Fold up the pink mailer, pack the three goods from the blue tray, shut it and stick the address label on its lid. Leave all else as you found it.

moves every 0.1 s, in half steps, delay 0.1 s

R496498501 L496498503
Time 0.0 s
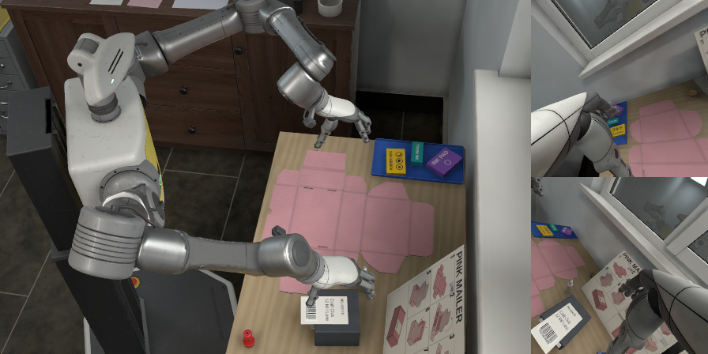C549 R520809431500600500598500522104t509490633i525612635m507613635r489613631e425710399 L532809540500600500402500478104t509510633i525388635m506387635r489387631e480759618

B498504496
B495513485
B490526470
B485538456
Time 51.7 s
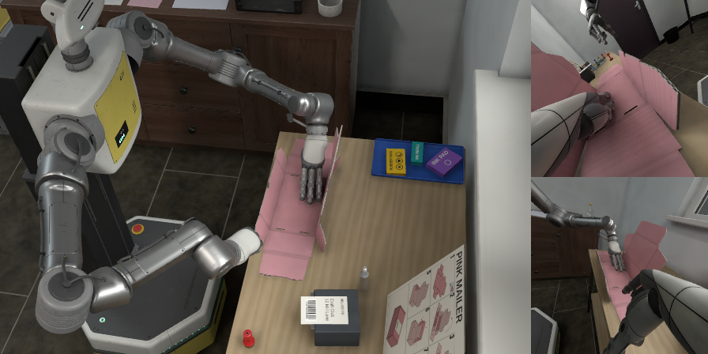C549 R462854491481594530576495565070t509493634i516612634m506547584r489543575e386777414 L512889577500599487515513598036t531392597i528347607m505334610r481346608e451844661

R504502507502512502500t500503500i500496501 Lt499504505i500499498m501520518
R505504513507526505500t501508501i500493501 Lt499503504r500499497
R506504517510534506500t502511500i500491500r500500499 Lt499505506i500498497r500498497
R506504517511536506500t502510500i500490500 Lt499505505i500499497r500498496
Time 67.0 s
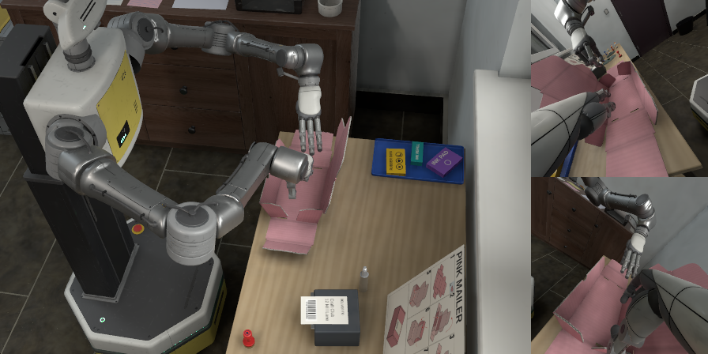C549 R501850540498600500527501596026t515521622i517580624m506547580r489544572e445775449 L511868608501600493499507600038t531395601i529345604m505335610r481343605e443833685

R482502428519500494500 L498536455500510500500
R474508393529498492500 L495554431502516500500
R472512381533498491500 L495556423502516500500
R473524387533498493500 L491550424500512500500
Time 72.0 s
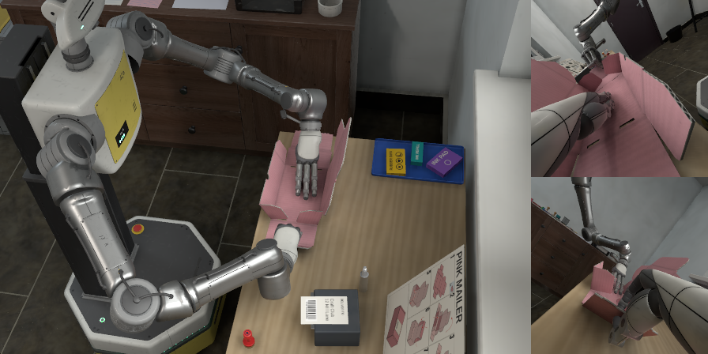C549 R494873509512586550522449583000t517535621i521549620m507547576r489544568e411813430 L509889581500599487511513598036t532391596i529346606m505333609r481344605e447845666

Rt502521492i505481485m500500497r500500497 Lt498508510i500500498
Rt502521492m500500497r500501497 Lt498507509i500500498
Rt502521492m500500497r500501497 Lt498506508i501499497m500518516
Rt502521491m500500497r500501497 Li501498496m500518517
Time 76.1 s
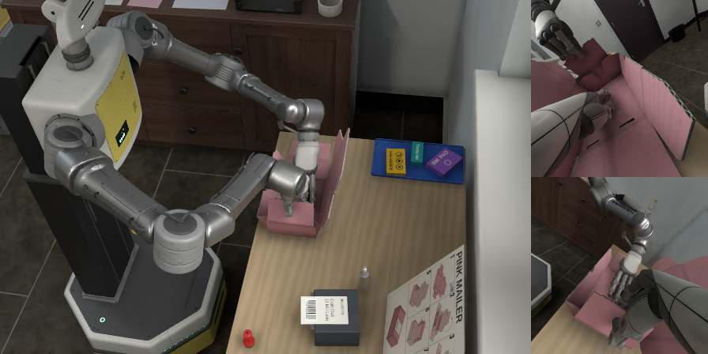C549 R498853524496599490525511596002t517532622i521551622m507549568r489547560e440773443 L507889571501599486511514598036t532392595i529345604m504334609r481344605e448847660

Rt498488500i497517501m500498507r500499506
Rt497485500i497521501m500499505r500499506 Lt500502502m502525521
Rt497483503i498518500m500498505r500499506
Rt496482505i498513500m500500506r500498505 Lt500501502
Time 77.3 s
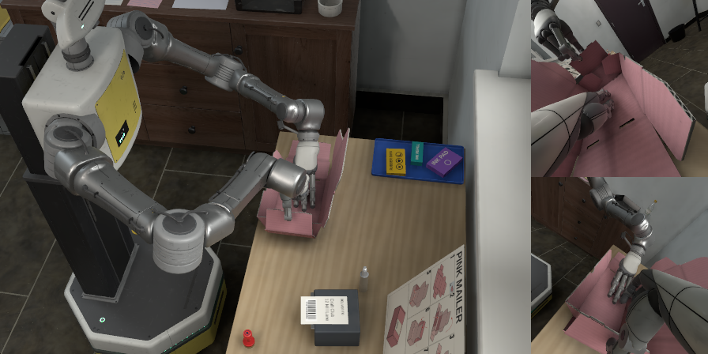C549 R498851524496599490525511596039t512509628i517580623m507547580r489543571e440772443 L507889571501599486511514598036t532392596i529345604m505334610r481344605e448847660

R503460514504500499500t501508500 L494476501t499504505e520490489
R509472531510498498500t501505500 L499460523516498500500m502523519
R511486549516498497500t500499500 L501452553513494501500t500500501m502522516
R511512561514500497500t500499499e527524529 L503452579510490500500m501514509
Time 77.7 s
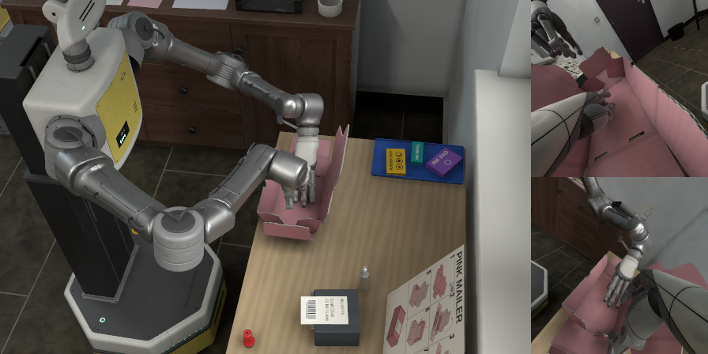C549 R500845530498600496524504597032t513515628i517580623m507547580r489543571e441772444 L507882575501600491509509599029t530396601i529345604m506356629r481344606e449845663

R509534559508500498500t500500498 L504454593506488501500m500501500
R504528538 L505456597504488501500m499483488
Rt501502497 L507456597502490500500m499479484
Rt501502497 L504458593502490500500m499484487
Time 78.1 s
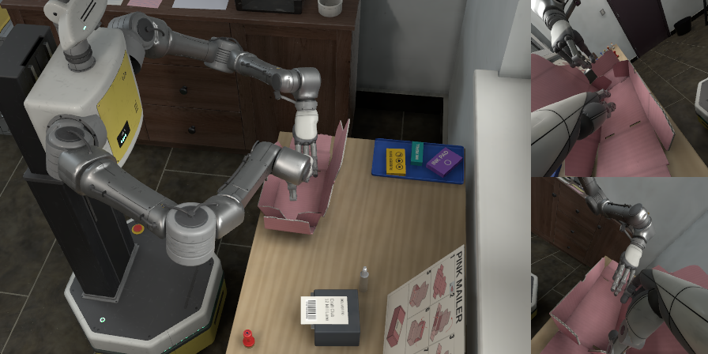C549 R502850539498600499524501597032t514516626i517580623m507547580r489543571e445775448 L508873594502600493501507600034t530395601i529345604m505346621r481344606e444839678

R496500499t501502497 L505460587500490500500m499490490
Rt501502498 L502474557m500493493
Rt501503499 L501490522
L498500502502500502500m500498498
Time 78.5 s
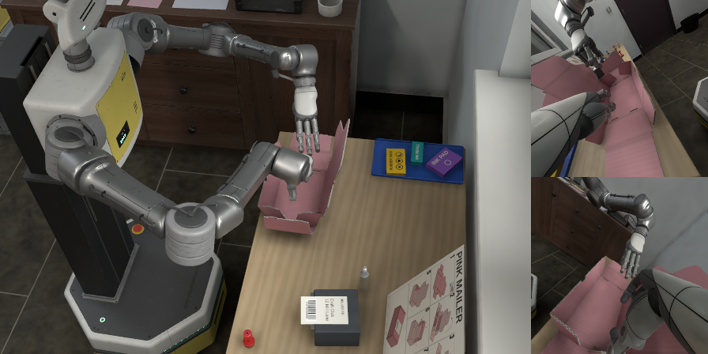C549 R501850539498600499525501597029t514519622i517580623m507547580r489543571e445775448 L509868607502600493497507600039t530395601i529345604m505334610r480344606e441835686

Rt500502500
hold
Rt500501500 L498498498
R496498499
R495498497
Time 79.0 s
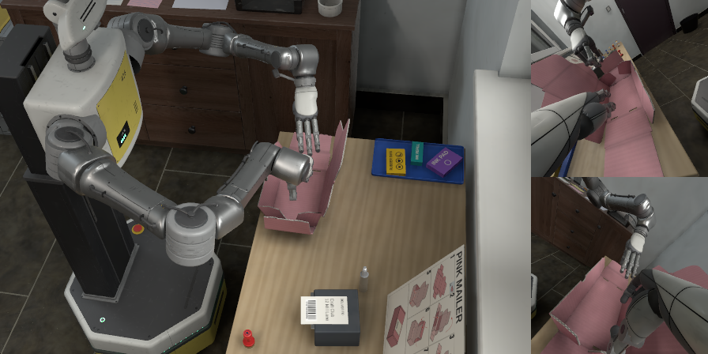C549 R501850539498600500524501597027t515521622i517580623m507547580r489543571e445775448 L509868607502600494496506600039t530395601i529345604m505334610r480344606e441834686

hold
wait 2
Ri500501502m500500501
Rt499495506i501508508m499501513
Rt496484511i502520512m498511534
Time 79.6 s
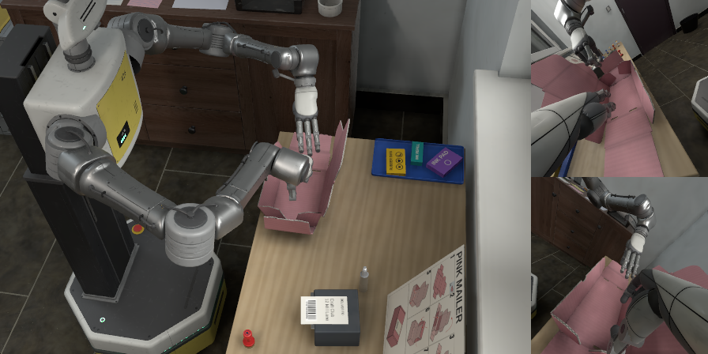C549 R501850538498600500524501597029t515520624i517583627m507547583r489543571e445775448 L509868607502600494496506600039t530395601i529345604m505334610r480344606e441834685

Rt495474510i506526509m499541550
Rt496476505i507518504m500556541
Ri506507500m502547519
Rt499494499i504504499m502530503
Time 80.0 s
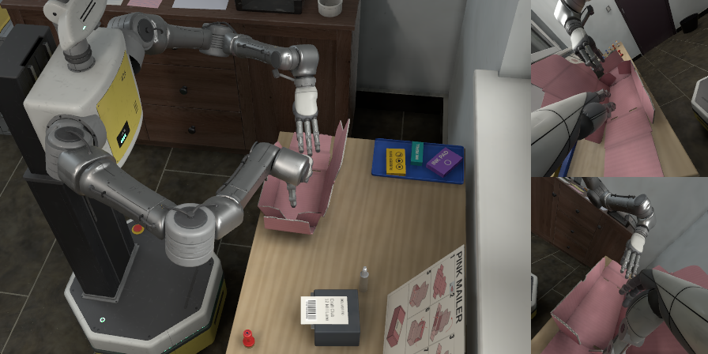C549 R501850538498600500524501597095t509493634i524609636m506599636r489543571e445775448 L509868607502600494496506600039t530395601i529345604m505334610r480344606e441834685

Rt500497499m501514499
hold
hold
Lt499503503i499502503m500502501
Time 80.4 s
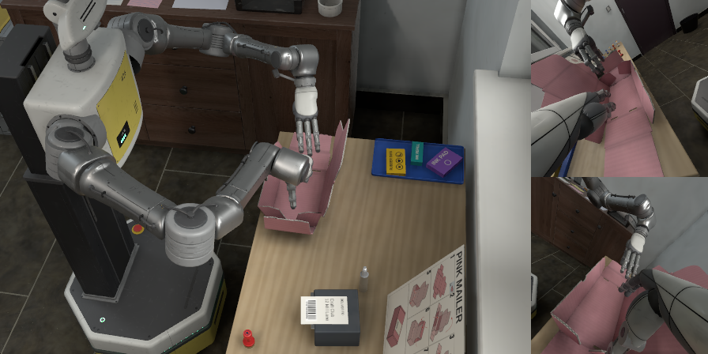C549 R501850538498600500524501597104t509490633i526612635m507612635r489543571e445775448 L509868607502600494496506600039t530395601i529345604m505334610r480344606e441834685

Lt494523520i495511512m499525519r501509509
Lt487558534i491526522m499576523r503550525
Lt482593530i490535524m501608488r506597506
Lt484591513i492526516m503588455r507597463
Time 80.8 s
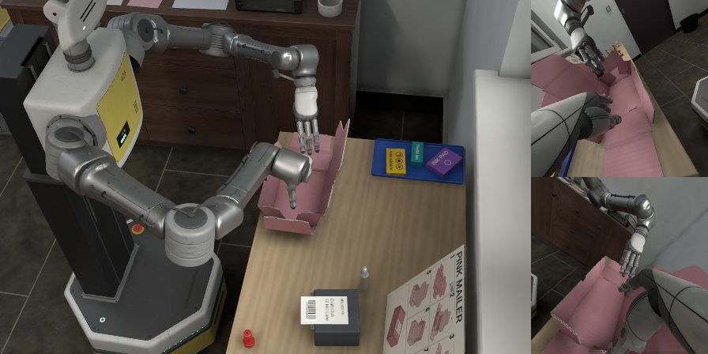C549 R501850538498600500524501597104t509490633i526612635m507613635r489543571e445775448 L509868607502600494496506600040t522431628i522363621m504388636r482376627e441834685

Li496519509m503541452r506559445
Lt496529495r503517462
Li500505502m500502492
Lm500500495r500500494
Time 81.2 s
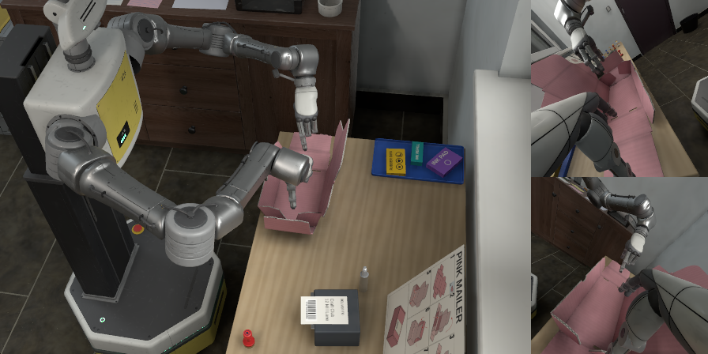C549 R501850538498600500524501597104t509490633i526612635m507613635r489543571e445775448 L509868607502600494496506600072t509509633i516388634m507453584r489457576e441834685

R497518507 L496498501497492503500t501495500i500503501
R499554523 L494498501492480510500t502491500i500507501
R499582535 L491498504489472517500t502489500i500510501r500500499
R500588537 L489498505487470517500t502490500i500510500
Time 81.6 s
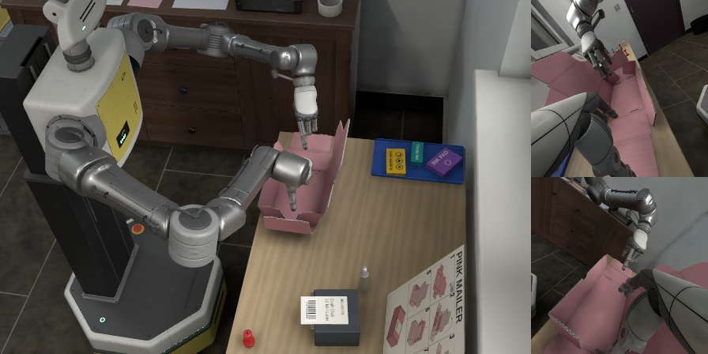C549 R501860543498600500524501597104t509490633i526612635m507613635r489543571e447782452 L508868607496599489484510598060t510501633i517395636m507453581r489457572e438836686

R498586535e519560539 L487498507485470518500t502490499i500510500
R497582531500502498500e514556536 L487496505485470518500t501494500i500510497
R497568523e511546530 L489496505487470517500t501495497i500505499
R498546511 L489500505487470517500t501497498i500503498
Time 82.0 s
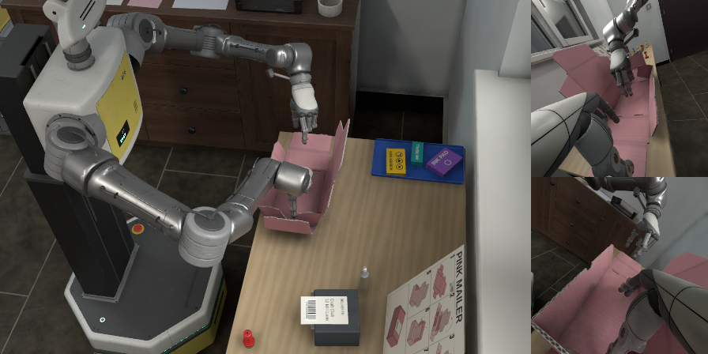C549 R501876549498600499525502597104t509490633i526612635m507613635r489543571e450793459 L505867608487597477462516591045t512491633i517408634m507453581r489457572e431839688

R498528502 L489498505487470517500t500493499i500505500m500500499r500500499
R497526497 L486498503485470518500t500500499i500501498
R497530497 L487498505487470517500t500497500i500503500
Rm499502502 L489500506488470519500t500493499i500507500m500500497r500500498e464524496
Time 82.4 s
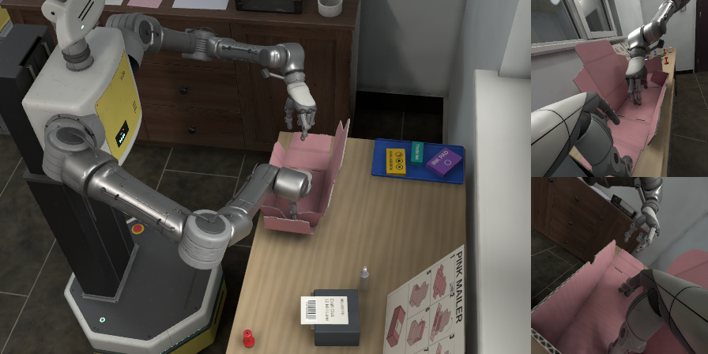C549 R502879550500600502525498597104t509489633i526612635m508611633r489543571e450796459 L503867608482592465441518578040t513487631i517410633m507453580r489457571e424842689

L491502506488470519500t500502499i500499499m500500501r500500501e464524494
Rm498503503 L491502504485470518500m500500501r500500501
Rt500502501m498504503 L489500505487470517500t499506500
L489500505487470517500
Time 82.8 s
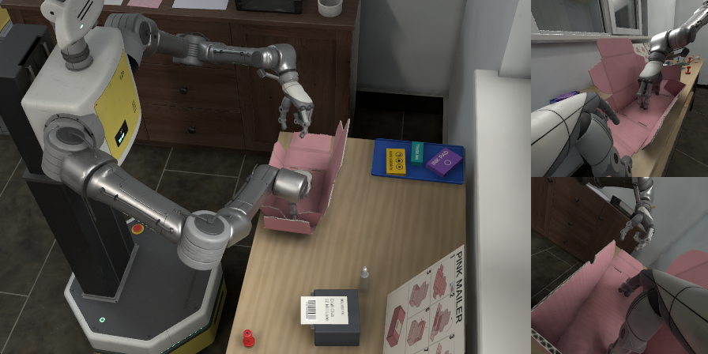C549 R502879550501600503525497597104t509489633i526612635m508610634r489543571e450796459 L500867609479585452423516562041t513489630i517410632m507453580r489457571e416847688

Rm498505503 L489500505487470517500
Rt500502501m497505503 L489502506485470518500
Rm497506503 L487500507485470518500
L487500505487470517500
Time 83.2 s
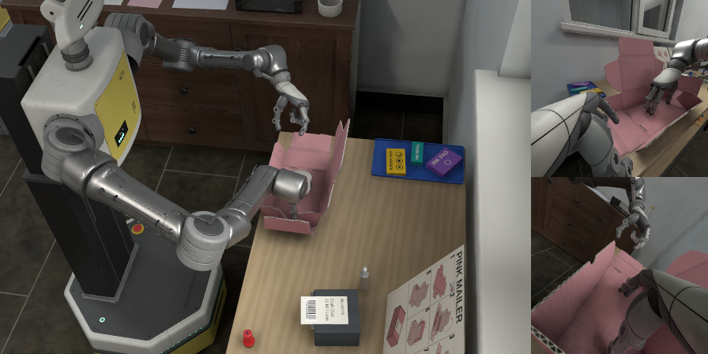C549 R502879550501600503525497597104t509489633i526612635m508610635r489543571e449796458 L498866610480578441411511544042t512489631i517409632m507453580r489457571e409850687

Rt500502501m497507502 L489500505488470519500
L489502505488470519500
Rm496508501 L489510486489476515500
L489524451
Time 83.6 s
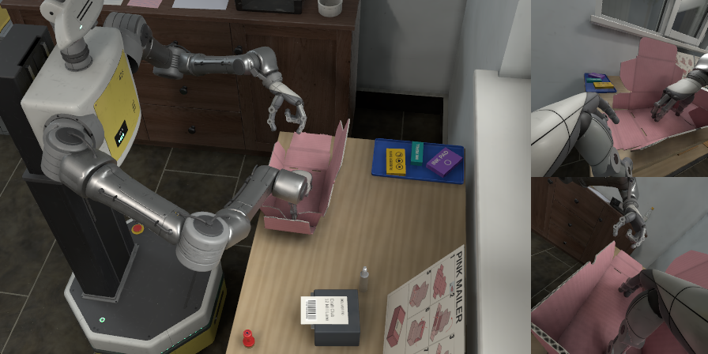C549 R502878550501600504525496597104t509490633i526612635m508611636r489543571e449796458 L496866610485570430403502524042t512489631i517409632m507453580r489457571e401854684

L505530429
Rm496509500 L530524430
L553516441
L566508449e566514449
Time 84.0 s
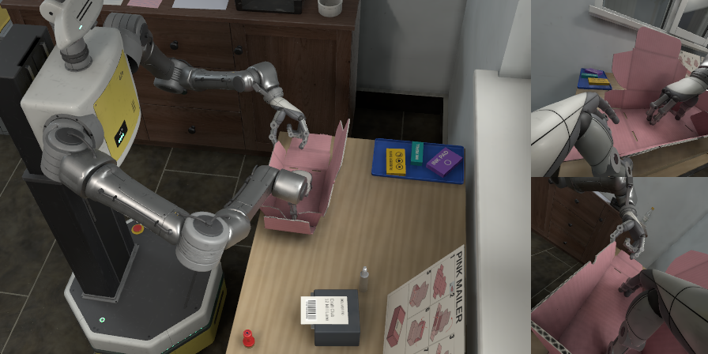C549 R501879550501600503525496597104t509490633i526612635m507611636r489543571e449796458 L500872596485569429402501521043t512490631i517409632m507453580r489457571e405862672

Rm496509500 L559502442
L535500425
L519500449
Rm497506501 L523498511t500499499
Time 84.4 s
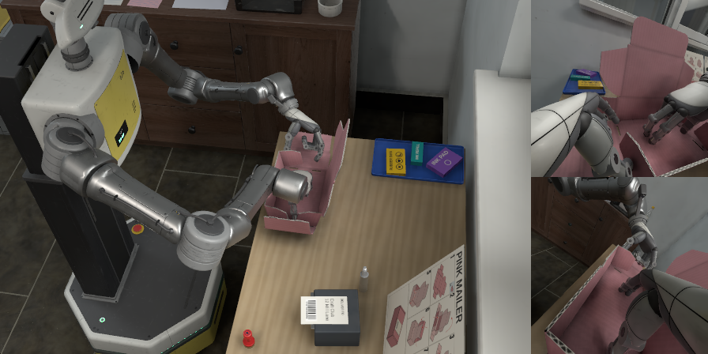C549 R502879550501600503525497597104t509489633i526612635m506616635r489543571e450796458 L508872584485569429402501522043t512490631i517409632m507453580r489457571e414863664

Rm498503501 L533498565
Rm498502502 L537498584t500499500
Rm499500502 L543498576500502500500
L556498559500508500500
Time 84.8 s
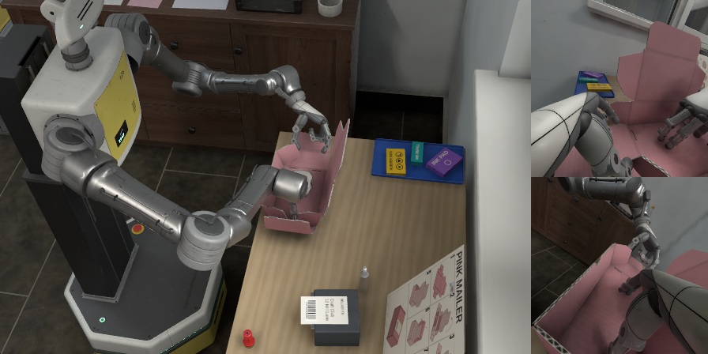C549 R502879550501600503525497597104t509490633i526612635m505618635r489543571e450796459 L515872596485569429402501521042t512489630i517409632m507453580r489457571e418860668

Rm499499502 L569498534500518500500
Rm499498502 L579498507502526502500e602456488
Rt500503500m500497502 L567498479502530502500e604458469
Rm500496502 L535500455502534500500
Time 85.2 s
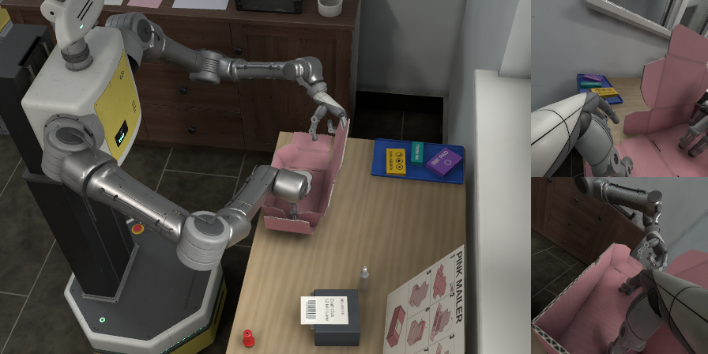C549 R502879550501600503525497597104t509489633i526612635m506617635r489543571e449796458 L530872600472569433408500538042t512489630i517409632m507453580r489457571e438849670

Rm500496502 L492500457502530500500
Rm500495502 L451500474500522500500
Rt501505501m500494502 L427500494500508500500
Rt501506501m500493502 L417500504500496500500
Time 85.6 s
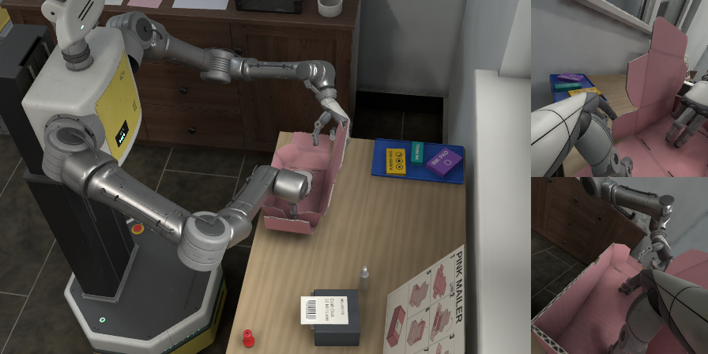C549 R502879550501600503526497597104t509489632i526612635m506617635r489543571e450796459 L523872595462569438415500552042t512489630i517408632m507453580r489457571e439849669

Rt501505501m500492502 L426502498500484500500
Rm500491503 L447504483500474500500
Rm500490503 L463504463498468500500i500502500
Rm500489503 L470502445498466500500
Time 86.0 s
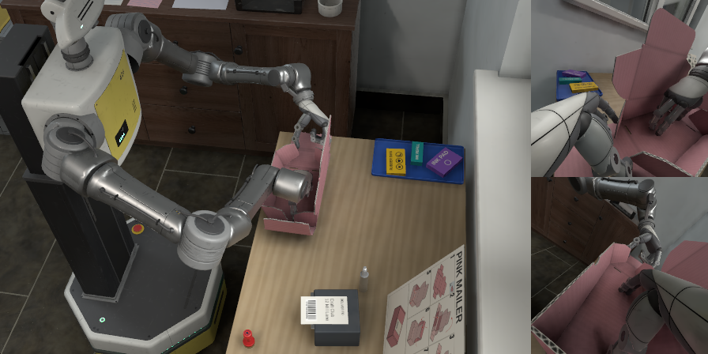C549 R502879550501600502525498597104t509489632i526612635m506617634r489543571e450796459 L511872592474569433407500537042t512489630i516408632m507453580r489457571e423856672

Rm500488503 L473502432498470500500
L477502425498480500500t500501500i500501501
Rm500487504 L483502424500488500500
Rm500486504 L487502431
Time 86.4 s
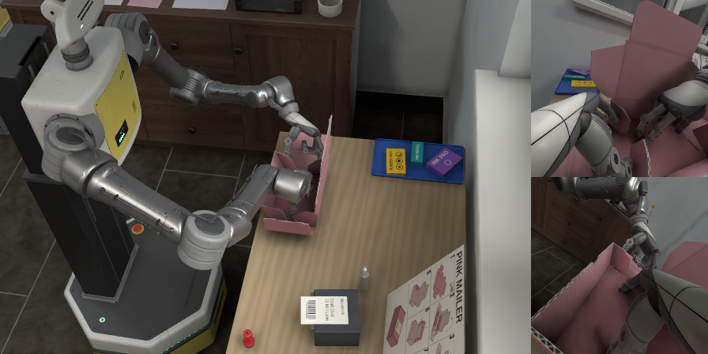C549 R502879550501600502525498597104t509489632i526612635m506617634r489543571e450796459 L507872580484569429403501522041t512489630i516410632m507453580r489457571e416863663

Rm500485504 L495500468i500499500
L506498529
Rm500484503 L517494576
Rm500483503 L520492592i500498500e499476560
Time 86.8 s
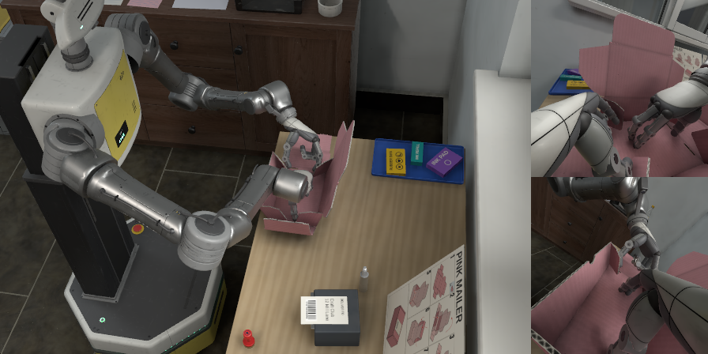C549 R502879550501600502525497597104t509490632i526612635m507616635r489543571e450796459 L507871581485569429402501521042t512489630i516410632m507453580r489457571e415864662

L523494587496506499500
Rm500483503 L525502578490516500500
Rm500482503 L526508564485524499500
Rm501481503 L527510547482530500500
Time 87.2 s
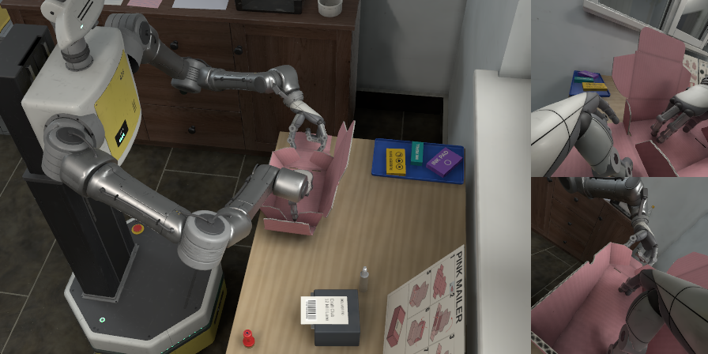C549 R502879550501600502525497597104t509490632i526612635m506616635r489543571e450796459 L511871596480566427404502528043t512490630i516409632m507453580r489457571e417859671

L521506528484524500500
Rm501481503 L510502510492512500500
Rm500480504 Li500501500
hold
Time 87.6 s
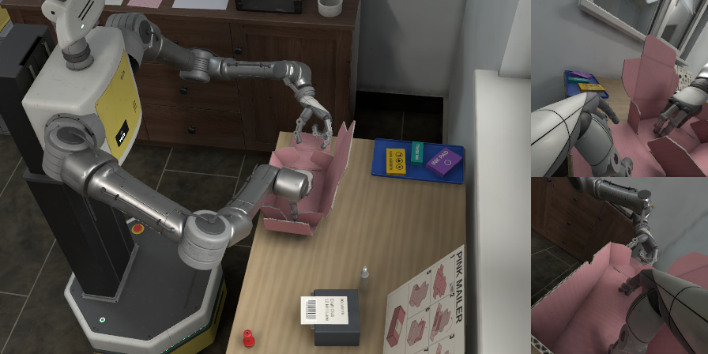C549 R502879550501600502525497597104t509490632i526612635m507615635r489543571e450796459 L515872601470559425409506541042t512490630i516409632m507453580r489457571e424853676

hold
Rm500480503
Rm500479503
L502500498
Rm500479502
L502500498
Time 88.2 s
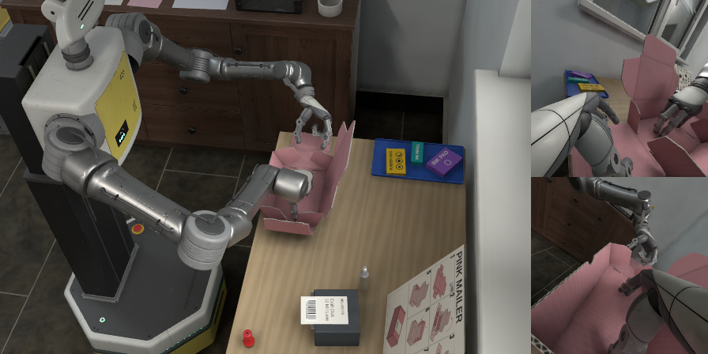C549 R502879551501600503525497597104t509490632i526612635m507614635r489543571e450796459 L515872601470559425409505540042t512490630i516409632m507453580r489457571e424853676

Rm500478502
hold
hold
Rm500478502
hold
hold
Rm500477502
hold
hold
hold
Rm501477502
hold
Rm501476502
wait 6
Rm500475501
hold
hold
hold
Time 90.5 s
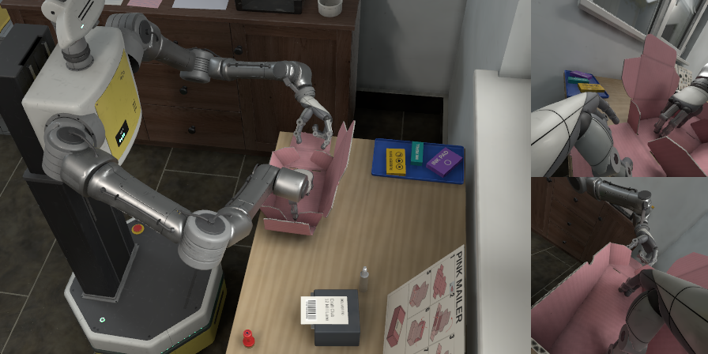C549 R502879551501600503525497597104t509490632i526612635m507611635r489543571e450796459 L515872601470559425409505540042t512490630i516409632m507453580r489457571e424853676

Rm500479502
Rm500481503
Rm500482503
Rm500483503
Rm500484503
Rm500485503
Rm500486503
hold
Rm500487503
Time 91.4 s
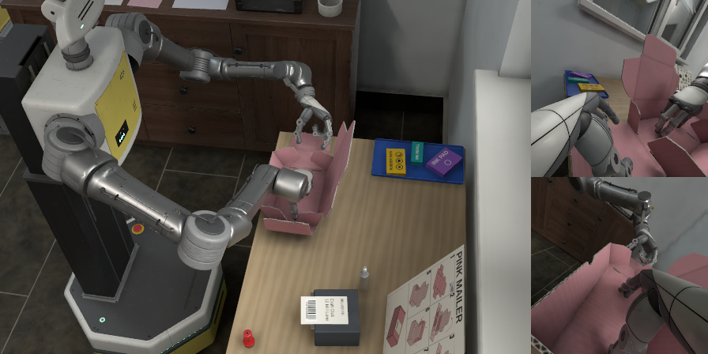C549 R502878551501600503525497597103t509491633i526612635m507609636r489543571e450796459 L515872600470560425409505540042t512490630i516409632m507453580r489457571e424853676

Rm500488503
Rm500489503
Rm499490503
hold
Rm499491503
Rm499492502
hold
Rm500493502
Rm500494502
Rm500495503
hold
Rm499496503
Rm499496502
Rm499497502
hold
Rm499498502
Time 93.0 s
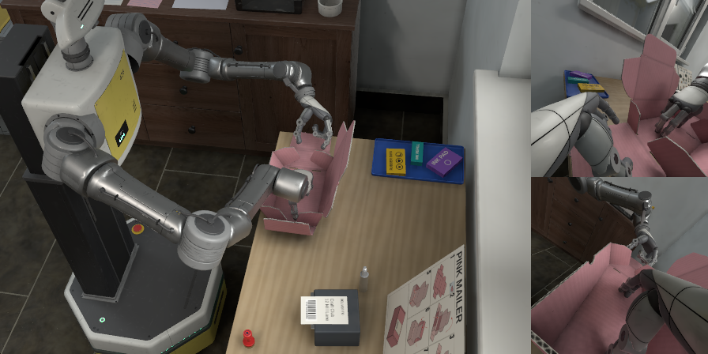C549 R502878550501600503525497597103t509492633i526612635m507610635r489543571e450796459 L515872600470560425409505540042t512490630i516409632m507453580r489457571e424853676

hold
Rm499499502
hold
Rm499500502
Li500498499
Rm499501502 Lt498509502i501487498m499497510r500500503
Lt495528500i504473495m498479531r499495522
Rm499502502 Lt494540491i507462488m498439540r497462547
Lt495537483i507466485m500418522r497416539
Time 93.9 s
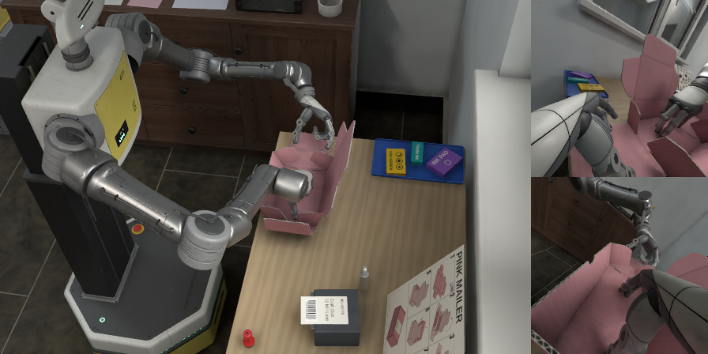C549 R502878550501600503525497597102t509493633i526612635m507610635r489543571e450796459 L515872600470560425409505540093t508516631i520383627m505431613r488450597e424853676

Rm499503501 Lt498522485i505478488m502432503r497409513
Li503487490m502465492r503438490
Lt500504496i501494495m501484493
Rm499504502 Lm500492496r503493495
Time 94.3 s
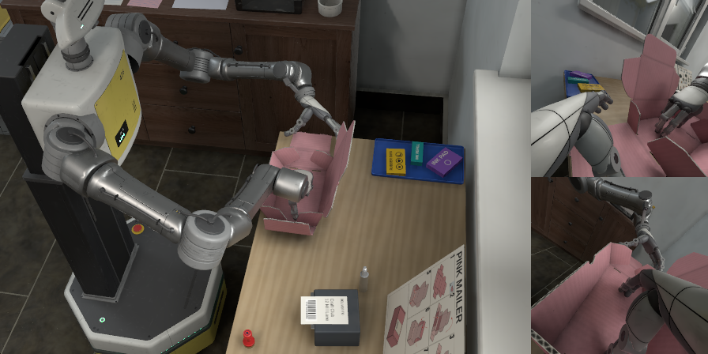C549 R502878550501600502525498597102t509493633i526612635m507611635r489543571e450796459 L515872600470560425409505540104t506538616i525359612m506362615r488360611e424853676

hold
hold
Rm499505501
Rm499505501 L502506491500508500500
